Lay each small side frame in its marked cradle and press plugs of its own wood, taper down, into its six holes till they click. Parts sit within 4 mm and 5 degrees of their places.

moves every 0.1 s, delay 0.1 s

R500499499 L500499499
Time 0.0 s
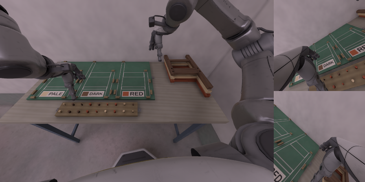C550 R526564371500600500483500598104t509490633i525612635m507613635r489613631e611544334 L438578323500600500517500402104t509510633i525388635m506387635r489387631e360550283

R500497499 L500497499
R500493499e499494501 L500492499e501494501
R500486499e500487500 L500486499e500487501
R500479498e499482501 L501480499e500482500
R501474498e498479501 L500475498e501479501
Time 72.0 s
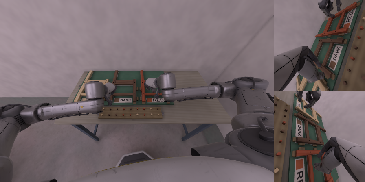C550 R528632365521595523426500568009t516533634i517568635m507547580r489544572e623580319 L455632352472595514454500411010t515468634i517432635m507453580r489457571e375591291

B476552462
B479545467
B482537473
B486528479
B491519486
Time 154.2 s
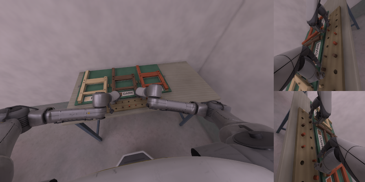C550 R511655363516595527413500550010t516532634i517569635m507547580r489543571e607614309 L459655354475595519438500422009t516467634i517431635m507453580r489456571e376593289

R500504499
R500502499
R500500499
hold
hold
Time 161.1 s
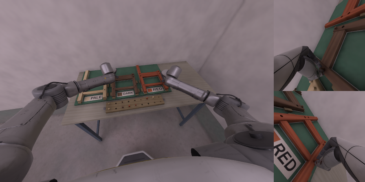C550 R567650410527595515465495593000t517540634i517560636m507548568r489545560e617604309 L444651420471595513474505404000t517461634i517438635m507452568r489454560e406586315

Lt499492498
R500500499 Lt499492498
Lt499492497
Lt499492497
Rt501512495i502488495r500501500 Lt500488496i502511496
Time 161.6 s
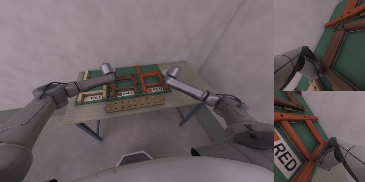C550 R567650410527595515465495593000t517540634i517560636m507548568r489545560e617604309 L444651420471595513474506404000t517461634i517438635m507452568r489454560e406586315

R499501499t501513495i502487495 L500501498t499487496i502512496
R499501499500501500500t501513495 L499501498500498500500t499487496
R499501498500503500500t501512496 L499502498500496500500t499487496
R500501499500508500500t501512496 L499502499500492500500t499488496i502513495
R500501500500514499500t501512496 L499501499500486500500t499488496
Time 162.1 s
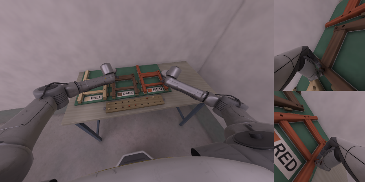C550 R567651410527595515466495594000t517541634i517559636m507548568r489546560e617604310 L444651420471595513476506403000t517460634i517438635m507452568r489454560e406587315

R499501500500518499500t501512496 L500501500500482500500t499488496
R498501500500520500500t501512496 L500501500500481500500t499488496e525502508
R498500499500516500500 L500500499500485500500t499487496
L500500498500492500500t499487496i502512496
R499500499 Lt499487496
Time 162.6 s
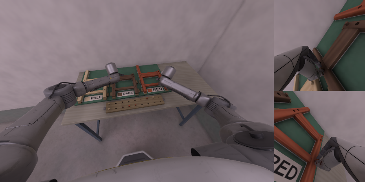C550 R567652410530595506494495600000t517541634i517559636m507548568r489546560e609609312 L444652420469595504504506400000t517461634i517439635m507452568r489454560e415589317

Lt499487496
Lt499487496
Rt500506498i501493498 L499500499t499494498i501507498
R499499499t500499500i500499500 Lt500501500i500501500
Ri500501500 L499499499i500499500
hold
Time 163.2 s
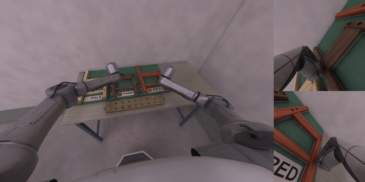C550 R567651410531595506496495600000t517539634i517560636m507548568r489546560e608610312 L444652420469595504506506400001t516462634i517437636m507452568r489454560e415589317

Rt500499500i500501500 Lt500501500i500499500
Ri500501500 Li500499500
Rt499495500i499505500m500500501 Lt499505500i499495500m500500501
Rt499493500i499508499m500501504r500498505 Lm500500502r500502505
R500497499t499495500m500500505r500499506 L499498498m500501508r500501506
R500495499500500501500m500497506r500499506 L499496498500500499500m500501505r500501506
R500491499499500505500m500498506r500499506 L499492499499501495500m499501507r500501506
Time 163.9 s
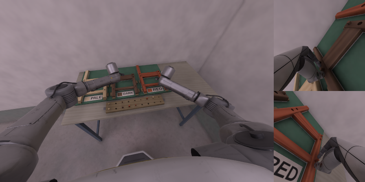C550 R567651410531595506496495600010t516533634i517568635m507549572r489545565e608609312 L444652420469595503506505400009t516467634i516432635m507452571r489455565e415589317

R501488499498499509500m499500505 L497487499499502490500m499500506
R502487497497498512500m499501504r500499503 L496485496499502487500r500501503
R502488494497497514500e515492494 L496488492498503486500
R502492490497497514500 L497492490498503486500m500500501
R503496488497498514500m500500501 L497496489498503486500
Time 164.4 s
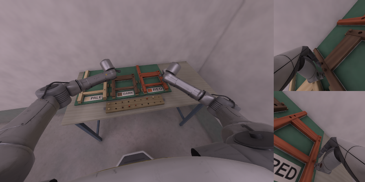C550 R567646408512599502493499600010t516532634i517570635m506547579r489543571e615606309 L443647418487599502502502400009t516468634i516431636m507453580r489457571e405587314

R501500490498499511500 L498501490498502489500
R500502495 L499503494499501494500
R499503498 L499503498
L499502499
hold
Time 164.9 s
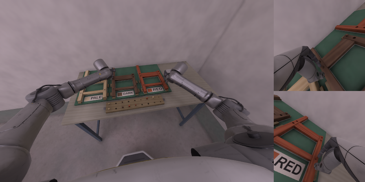C550 R567647406500600500492500600010t516532634i517570635m507547580r489543571e618607306 L443647416500600500500500400009t516468634i516431636m507453580r489457571e401588312

L500499498
hold
hold
R500502499 L499503498
R501505499 L498506498
R501507499 L498508498
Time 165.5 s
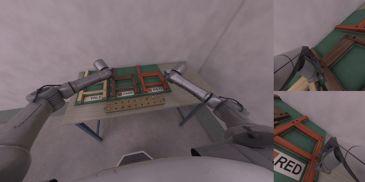C550 R567648406500600500492500600010t516532634i517570635m507547580r489543571e618607306 L444648415500600500500500400009t516468634i516431636m507453580r489457571e401589311

R501510498i500500501 L497510498i500498500
R501512499499500500500 L497512498
R501513499 L497514498i499497501
R501512499 L497514498i499496502
Ri499500500 L497514498
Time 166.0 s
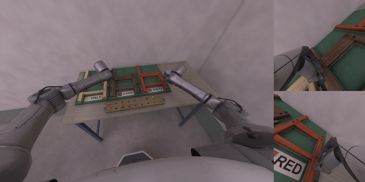C550 R567650407499600502491498600010t516532634i517569635m507547580r489543571e617609307 L443649417501600502500502400008t516468634i517433634m507453580r489457571e402590312

Ri499500501
Li499495501
R500508498 L499510498
R498499498497499499500 L500501499i498494502
R495489496498497499500i499501500 L503491498498500501500e499491504
R486483490500492497500 L509484489500504503500e491489500
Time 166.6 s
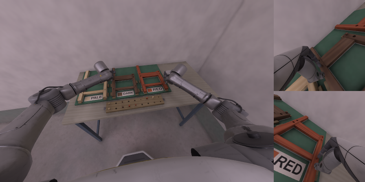C550 R567649407500600501491499600010t516532634i516569636m507547580r489543571e617608307 L443650417500600501500501400009t516468634i517432635m507453580r489457571e402590312

R478482481502486496500i500500499 L514480476501509504500i500499500
R472489473503483495500 L518487462501512505500i500502499
R471496470503482495500 L519496456501512506500i501503499
R470501471503482495500 L520502455502513506500
R470502472503482495500 L521503455501513506500
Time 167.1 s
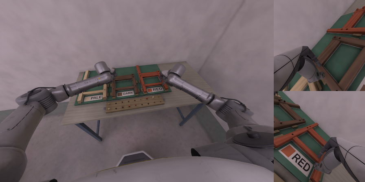C550 R555644395507600506465497593010t516532634i516568635m507547580r489543571e621606304 L452644401492600504483503401010t516468634i517431636m507453580r489457571e392589306

R470502472503481495500 L521503454501513506500e488502490
R471501471503481496500 L520502454501513506500
R470501471503482496500 L520502454501513506500
R470502471503482495500 L520502453501513506500
R470502471503482495500 L521503453501513506500
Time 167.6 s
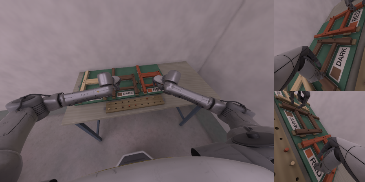C550 R540645381512598516436496577010t516532634i516568635m507547580r489543571e620607303 L462645378482598511461503408010t516468634i517431636m507453580r489457571e386592300

R471502471503482495500 L520504455501512506500e498503497
R472505472502482496500 L518509460501511506500
R475509474502483496500 L514514467501510505500
R481514481502486497500 L510517478501508504500
R487517487502489497500 L505517487500505502500
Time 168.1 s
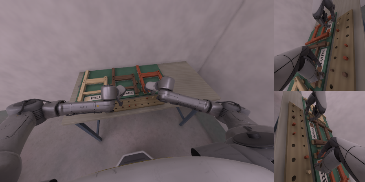C550 R526648368515596525415499552010t516532634i516568635m507547580r489543571e618609304 L471650358476595518443501418010t516468634i517431636m507453580r489457571e386596298

R493517492 L502515494
R497514496 L501513497
R499512498 L500510499
R500510498 L500507499
R500506499 L500504499
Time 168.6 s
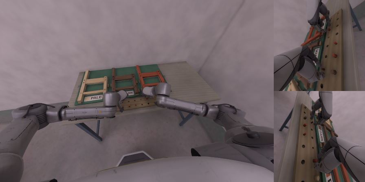C550 R523656365515595527411500546010t516532634i516568635m507547580r489543571e617612302 L472657356475595518441500419010t516468634i517431636m507453580r489457571e387600296

hold
hold
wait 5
R499499499t500503500i500498500 L500498500t501497500i500504500
Rt501504500i501496500 L500498501t501495500i500506500
Rt501504500 L500499501i500506500
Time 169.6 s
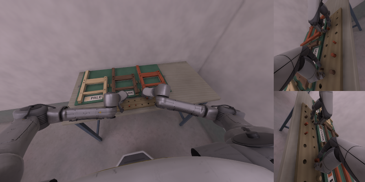C550 R523657366515595527411500546009t516533634i516568635m507547580r489543571e617613301 L472657356475595518441500419009t516467634i517432636m507453580r489457571e387600296

Rt500504500i500496500 Lt501496500i501506500
Rt501504500i500496500 Lt501496500i501506500
R499499499t501504500i500496500 Lt501496500i501506500
Rt500501499i500499499 Lt500499500
Rt500505498i501495498m500500498r500500499 Lt500496498i501506497m500500499
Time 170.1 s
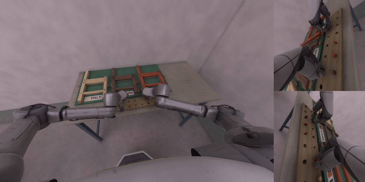C550 R523657366515595527411500546001t516538634i517563636m507547580r489543571e616613302 L472657357475595518441500419000t517461635i518440637m507453580r489457571e387600296

Rt500508497i501492497m500500496r500500497 Lt501491497i502510496m500500496r500500497
Rt500508498i501493498 Lt501490497i501508496
Rt500507498m500500497r500500497 Lt501490497i501509497m500500497r500500497
Rt500507498m500500497r500500497 Lt501491497m500500497r500500497
Rt500507498m500500497r500500497 Lt501492497m500500497r500500497
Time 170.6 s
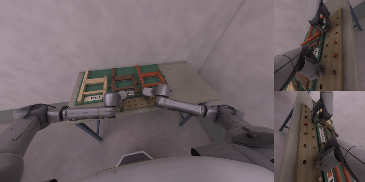C550 R523657366515595527411500546000t517538634i517562635m507547576r489543568e616613302 L472657357475595518441500419000t517461634i518441636m507453576r489457568e387600296

Rt500507498m500500497r500500497 L500498499
R500496499 L500496499t501492498m500500497r500499497
R500491499t500507498m500500497r500501497 L500494499
R500485500 L500492499t501492498m500500497r500499497
R499481501500502500500t500507498m500500497r500501498 L499491499t501491498m500500497
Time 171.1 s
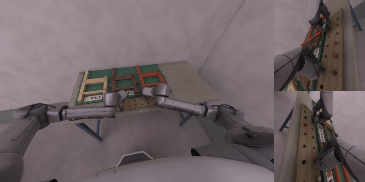C550 R523656365515595527411500546000t517538634i517562635m507548572r489544563e617612302 L472656357475595518441500419000t517461634i518442636m507453572r489456563e387599296

R498474508500504500500e496489516 L499487500500499500500
R496470519500507500500t500507498m500501497r500501499e491487522 L498484501500497500500t501491498m500499498r500499499
R495476535500509500500 L496480503500495500500t501492497
R493486546500510500500 L492478507500494500500e499486508
R492493552500511500500t500507498r499501499 L486480514500493501500t501492497r500499499
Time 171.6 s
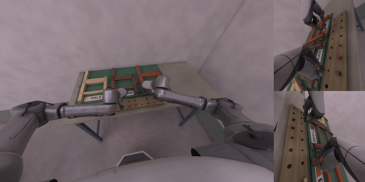C550 R522644377517595525417500556001t517538634i517562635m507549568r489545561e611607313 L471648358475595517445500417000t517460634i518441636m507452568r489454561e386595299

R491495554500511500500 L480484520500491501500
R491496554501511500500 L476490523500490500500
R492496554501511500500 L474493525501491500500
R492496554501511499500 L474496525501491500500
R492495554502510499500 L475497525500491500500e497492502
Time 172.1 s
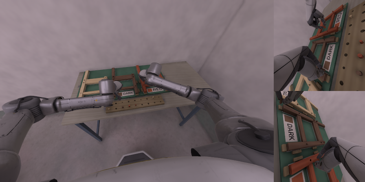C550 R518642405522595520430501571001t517538634i517562635m507549568r488546560e593604326 L460642369472595513458500409000t517461634i518441636m507452568r489454560e384590300

R492496554502510500500 L476497523500491500500e499492503
R492496553502511500500 L478496521501492500500e500494503
R492496550501510500500 L482498517501494500500
R493497546501509500500 L485499514501495500500
R495499537502507500500 L489501510
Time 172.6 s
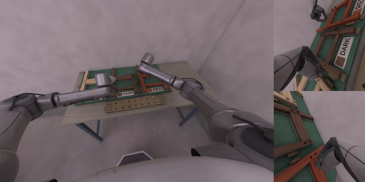C550 R515640429526595516443501582001t517538634i517562635m507549568r488546560e576598336 L450642379470595509471500404000t517461634i518441636m507452568r489454560e384587300

R497502525502505500500 L494503506500498501500t500492498
R499504513 L497504502t500492498
R500506505 L500504500t500492498
Lt500491498
R501501499 Lt500491497
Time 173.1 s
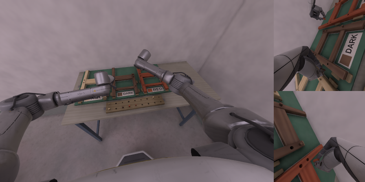C550 R513642442527595515449501586001t517538634i517562635m507549568r488546560e563593340 L446644383469595508474500403000t517461634i518442636m507452568r489454560e384588300

Lt500491497
Lt500492497
Lt500492498
Lt500492498
Lt500491498
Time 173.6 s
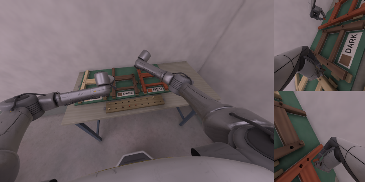C550 R513642442527595515449500586001t517538634i517562635m507549568r488546560e562593340 L446644383469595508474500403000t517461634i518442636m507452568r489454560e385588300

L501499499t500491497
Lt500491497
Lt500492497
Lt500492498
Lt500492498
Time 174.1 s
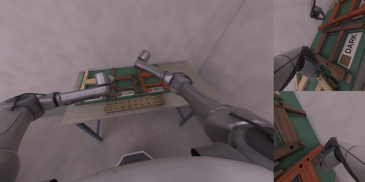C550 R513642442527595515449500586001t517538634i517562635m507549568r488546560e562593340 L446644383469595508474500403000t517461634i518442636m507452568r489454560e385588300

R499502498501500500500 L503501502501500499500t500491498
R495508497502500501500t500507498 L507505509t500491497
R493512496502500501500t500507498 L510507512501500499500t500491497
R494511496502500501500t500507498 L509506512t500492497
R496509496502500501500t500507498 L507506508t500492498
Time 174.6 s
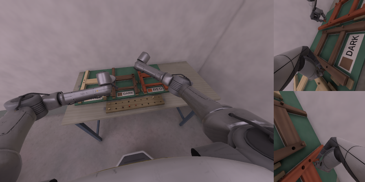C550 R511646442526595517449498586001t517538634i517562635m507549568r488546560e561596338 L449646387471595509474501403000t517461634i518442636m507452568r489454560e389590303

R498508497t500507498 L503507503501500500500t500492498
R500506499t500507498 L501507500t500491497
R501505500t500507498 L499505500t500491497
R501503500t500507498 L499503500t500491497
R501502499t500507498 L499502499t500492498
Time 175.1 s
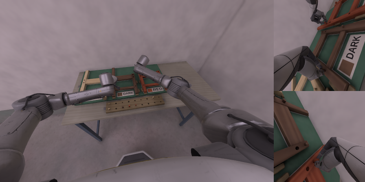C550 R510650442525595519449496586001t517538634i517562635m507549568r488546560e560598337 L450650389471595509474502403000t517461634i518442636m507452568r489454560e391592303

Rt500507498 L500501498t500492498
R500500498t500507498 Lt500491497
Rt500507498 Lt500491497
Rt500507498 Lt500491497
Rt500507498 Lt500492498
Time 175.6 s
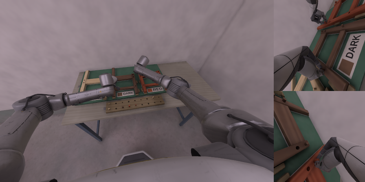C550 R510651442525595519449496586001t517538634i517562635m507549568r488546560e560598337 L450650389471595510474502403000t517460634i518442636m507452568r489454560e390592303

Rt501511497i502490497 L500500499t500488496i502513495
R501501498t501512496i502489496 L500501499t500487496i502514495
R501502498500501500500t501513496 L500502499500499500500t500486496
R501502499500503500500t501512496i502488496 L500502499500497500500t500489496i502512496
R500502499500508500500t501512496 L500501499500492500500t500487496i502513495
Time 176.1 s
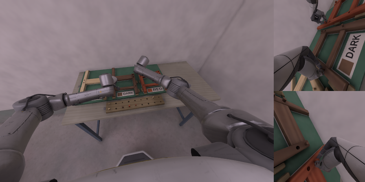C550 R510651442525595519450496586000t517539634i518562635m507549568r488546560e560598337 L450651389471595510475502403000t517460634i518442636m507452568r489454560e391593303

R500502499500514500500t501512496 L500501500500486500500t500487495i502514494e513505506
R500502499500518500500t500512496 L501502500500482500500t500487495
R500502500500520500500t500512496 L500501500500481500500t500487496
R500502499500516499500t501512496 L501501500500485500500t500487496
R500501498t501512496 L500500499500492501500t500487496
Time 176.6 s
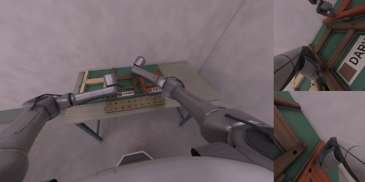C550 R510651442528595512472496596000t517539634i518561635m507549568r488546560e551598337 L450651389470595502499502400000t517460634i518442636m507452568r489454560e396596305

Rt501512496 Lt500487495
Rt501512496 L501500499t500487495
Rt501512496 Lt500487496
Rt500506498i500494498 Lt500493498i501507498
R501499499t500499500i500499500 L500499499t500500501i500500501
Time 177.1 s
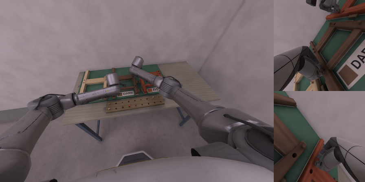C550 R510652442530595510478496598000t517539634i518562635m507549568r488546560e549597337 L450651389469595500506502400000t517460634i518442635m507452568r489454560e399597306

Ri500501500 Lt500501500i500499500
Li500500499
Rt500500499i500501500 Lt500501499i500500498
Rt500499500i500501500 Li500496499
Rt500497500i500504500 Lt499504499i499492498m500500501r500500501
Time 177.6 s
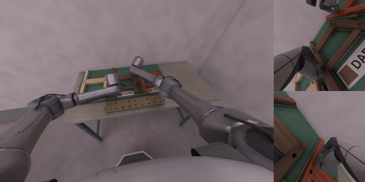C550 R510652442530595510479497598003t516537634i518563635m507549568r488546560e549597337 L450652389469595500506502400000t516463634i517441636m507452568r489454560e399597306

Rt500496500 Lt499507500i499489499m500500502r500502505
R501497498500500501500t500498500m500500502r500499502 L500497499500500499500i499493500m500501507r500503507
R501495498t500499500i499502500m500501504r500499505 L500496499t500502501m500501505r500502507
R502492498498500504500t500499501i499502500m500499505r501497507 L500492499500501496500m500501507r500501505
R502488499497499509500m500498508r501498507e510493505 L498487499500502491500t500498500m500500506r500500504
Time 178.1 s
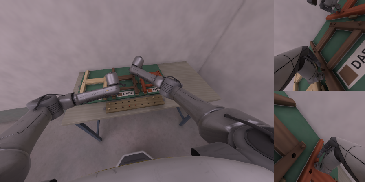C550 R510651442530595510479496598009t516533634i518567635m507549570r488545562e549597337 L450651389470595500505502400012t515469634i517430635m507453573r489456567e398596305

R503486497496498513500i499501500m500499505r500499506 L497486497500502487500m500500505
R505488493495498513500m500501504 L498489492500502486500
R505493490495498513500m500500502r500500502 L499493489500502486500e480500485
R505497489495497513500m500499503 L498497487500502486500
R504500491496498511500m500500502 L499500490500502489500
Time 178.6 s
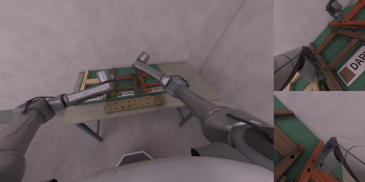C550 R511646439508600503476499597010t516532635i517569635m507547578r489543571e562598337 L450646386493600501502501400010t516468634i517431635m507453580r489456571e387596298

R502503494m500500502 L499504494
L500504498
R500501499
hold
hold
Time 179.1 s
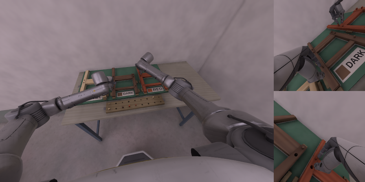C550 R512647437500600500475500597010t516532635i516569635m507547580r489543571e564599336 L450648384500600501500501400010t516468634i517431635m507453580r489456571e386597296

hold
R501502498 L500501499
R502505498 L500504499
R502506498 L499505499
R502508498 L499506499
R502511499 L499508499499500500500i500500501
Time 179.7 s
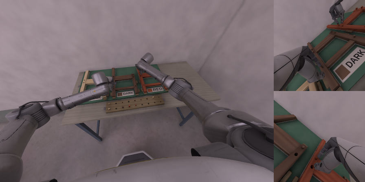C550 R512648438500600501475499597009t516532635i517569635m507547580r489543571e563600337 L450648384500600501500501400009t516468634i517431635m507453580r489456571e386598296

R503513499 L499510499
R504514499 L498512499i499500501
R504516498i499504502 L498513499
R504516498 L498513498
R504516498i498506502
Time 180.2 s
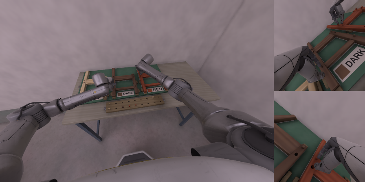C550 R511649439500600502474498597008t516532635i517565634m507547580r489543571e563601337 L449650385500600502500502400009t516468634i516431636m507453580r489456571e386599297

Ri498507502
Ri498508503
Ri498509503
hold
R503512498i498508501 Li500501500
